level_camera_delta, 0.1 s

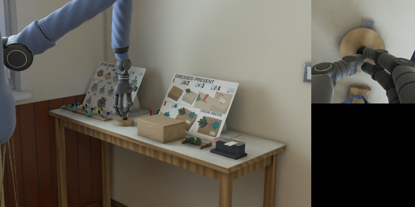R -165 586 2363, -1 100 -1, -60 -2 -80, 0, tips 0 -9 176, 15 9 178, -15 7 177. Base. Camera 645, 0 22 98, 100 -1 0

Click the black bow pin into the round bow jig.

R500507500500500500501t500502499i500498499m500500500 B500500500
